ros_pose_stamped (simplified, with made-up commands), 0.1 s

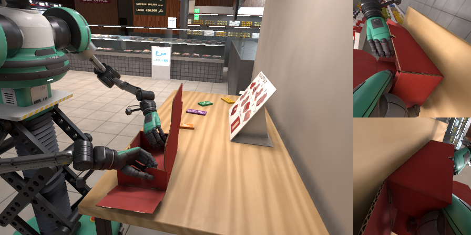R 485 -115 39, 87 0 -49, -6 99 -10, 0, tips 14 41 122, 19 54 125, 4 51 124, -12 49 121, -28 51 109. L 453 109 24, 50 2 -86, -4 100 0, 5, tips 16 -38 123, 21 -58 124, 4 -59 124, -13 -59 121, -28 -59 109. Base. Camera 649 -659 487, -15 91 -39, 98 18 4
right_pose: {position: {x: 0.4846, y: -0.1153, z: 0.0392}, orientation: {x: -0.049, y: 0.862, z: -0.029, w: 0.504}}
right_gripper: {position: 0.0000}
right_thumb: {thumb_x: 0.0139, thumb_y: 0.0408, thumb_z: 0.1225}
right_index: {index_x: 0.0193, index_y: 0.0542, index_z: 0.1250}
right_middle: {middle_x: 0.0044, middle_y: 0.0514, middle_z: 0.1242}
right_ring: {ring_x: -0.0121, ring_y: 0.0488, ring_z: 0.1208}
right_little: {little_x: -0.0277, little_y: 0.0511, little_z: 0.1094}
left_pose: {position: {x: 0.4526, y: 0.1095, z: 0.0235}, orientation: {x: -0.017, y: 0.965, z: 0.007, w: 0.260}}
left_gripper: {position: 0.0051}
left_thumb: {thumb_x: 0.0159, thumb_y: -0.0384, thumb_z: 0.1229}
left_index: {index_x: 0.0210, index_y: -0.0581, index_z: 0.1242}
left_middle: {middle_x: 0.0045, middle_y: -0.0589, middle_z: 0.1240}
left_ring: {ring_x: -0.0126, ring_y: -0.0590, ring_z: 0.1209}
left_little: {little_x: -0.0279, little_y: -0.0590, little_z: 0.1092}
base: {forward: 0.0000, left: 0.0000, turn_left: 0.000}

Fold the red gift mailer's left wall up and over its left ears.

right_pose: {position: {x: 0.4838, y: -0.1149, z: 0.0324}, orientation: {x: -0.051, y: 0.859, z: -0.027, w: 0.509}}
right_thumb: {thumb_x: 0.0177, thumb_y: 0.0659, thumb_z: 0.1105}
right_index: {index_x: 0.0197, index_y: 0.0363, index_z: 0.1163}
right_middle: {middle_x: 0.0044, middle_y: 0.0453, middle_z: 0.1202}
right_ring: {ring_x: -0.0118, ring_y: 0.0469, ring_z: 0.1199}
right_little: {little_x: -0.0278, little_y: 0.0519, little_z: 0.1094}
left_pose: {position: {x: 0.4554, y: 0.1095, z: 0.0253}, orientation: {x: -0.017, y: 0.933, z: 0.005, w: 0.361}}
left_gripper: {position: 0.0000}
left_thumb: {thumb_x: 0.0163, thumb_y: -0.0486, thumb_z: 0.1198}
left_index: {index_x: 0.0206, index_y: -0.0520, index_z: 0.1220}
left_middle: {middle_x: 0.0045, middle_y: -0.0549, middle_z: 0.1230}
left_ring: {ring_x: -0.0126, ring_y: -0.0580, ring_z: 0.1209}
left_little: {little_x: -0.0278, little_y: -0.0584, little_z: 0.1090}
base: {forward: 0.0001, left: 0.0000, turn_left: 0.000}
